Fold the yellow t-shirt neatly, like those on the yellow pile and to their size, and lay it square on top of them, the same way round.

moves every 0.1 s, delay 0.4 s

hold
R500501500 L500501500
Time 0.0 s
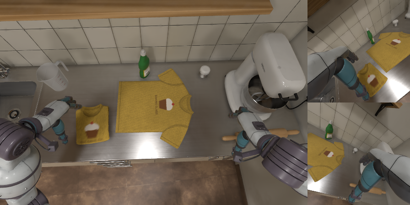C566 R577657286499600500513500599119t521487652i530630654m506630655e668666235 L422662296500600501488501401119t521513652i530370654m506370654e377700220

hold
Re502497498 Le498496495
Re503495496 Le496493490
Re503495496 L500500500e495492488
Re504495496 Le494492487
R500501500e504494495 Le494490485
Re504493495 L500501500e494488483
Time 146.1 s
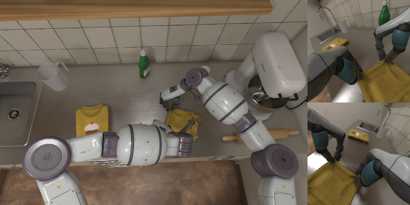C566 R522720337500597475400501506001t522541654i530561654m505563655e615668262 L515720307512597522589499455001t522459654i530438655m506437655e429630260

R500486501501500502500 L498486500500500503500t503469489i500521491m501510495
R500489501500500502500 L499490500t503466487i498523490m501511494
R500494501 L500494500500500501500t501465486i494520491
R500497501
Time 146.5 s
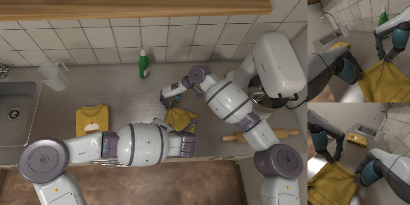C566 R522713338495597476400497507001t523542654i532563655m506564655e616665262 L514713307509597523589503455001t522458654i528437655m506437655e429626259

R500499501 L499500499
L499500499i499521490
hold
hold
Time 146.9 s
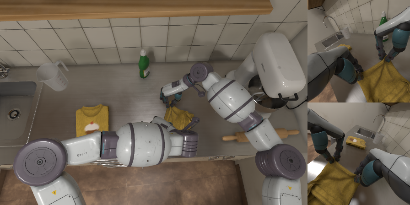C566 R522710338494597476400495507001t523542654i531562655m506563655e617665261 L514709307506597523589505455000t522458654i530439654m507438654e430624258

hold
hold
R500499501
R500498501501501501500 L499499499500500501500
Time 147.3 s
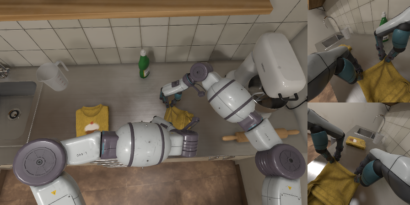C566 R522709338494597476400495507001t523542654i531562655m506563655e617665262 L513709307506597523589505455000t523458654i531438655m507438655e430624258

R500497500 L499497500501501501500
R500495500 L499495500i497522490
R499493501500501501500 L498493500500501501500
R499491501501501502500 L497491500500501502500
R499489501501501502500 L496489501501502502500
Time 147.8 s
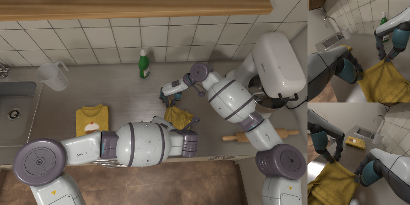C566 R521709338492597477400494508001t523542654i531562655m506563655e618665261 L513708307506597524589506454000t523458654i531438655m507438655e430624258

R498486501501502502500 L496487501501502503500
R497484500501503503500e505492498 L494485501501502503500e497489493
R497482501501503503500 L493483502501503503500e496488492
R496481501501502504500 L493481502501503504500e495489492
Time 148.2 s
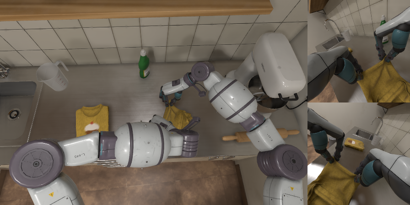C566 R521705338490597478401492509001t523542654i531562655m506563655e618664261 L512705308504597524588508453000t523458654i530438655m507438654e429622257

R495481501502503504500 L492482503501503504500e495491492
R496482501502503504500 L491481504501503504500e494490491
R496480502501503504500 L491480503502503504500
R494480502501504504500 L491480503502504503500
